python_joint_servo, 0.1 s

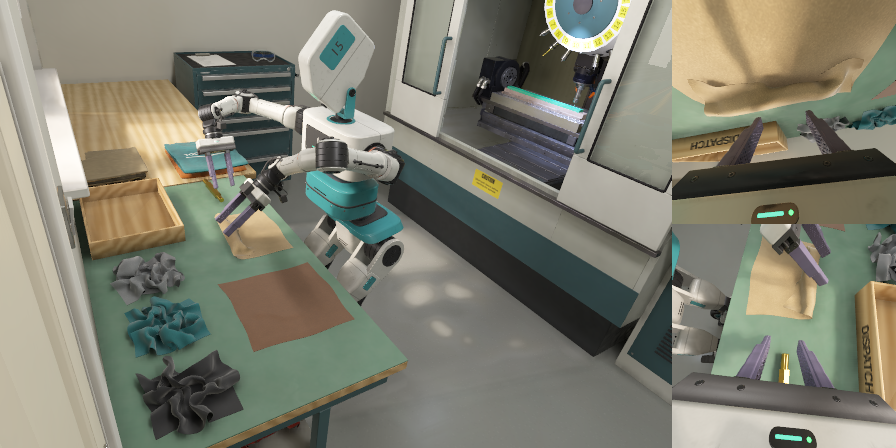R joints 94 68 -86 111 -64 72 -43, 426 -196 81, 5 53 -85, 99 -11 0, 50. L joints 114 15 -119 118 49 -69 109, 525 21 50, 74 -8 -66, 14 99 3, 80. Torso joints 228. Base. Camera 1026 1214 837, -54 -67 -51, -81 59 8
right.servo_j([1.648, 1.195, -1.507, 1.943, -1.118, 1.265, -0.747])
right.gripper.move(0.050)
left.servo_j([1.986, 0.267, -2.073, 2.063, 0.854, -1.211, 1.902])
left.gripper.move(0.080)
torso.move(0.228)
base.move(0.000, 0.000, 0.000)

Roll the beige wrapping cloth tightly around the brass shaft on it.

left.servo_j([1.950, 0.265, -2.087, 2.041, 0.794, -1.198, 1.928])
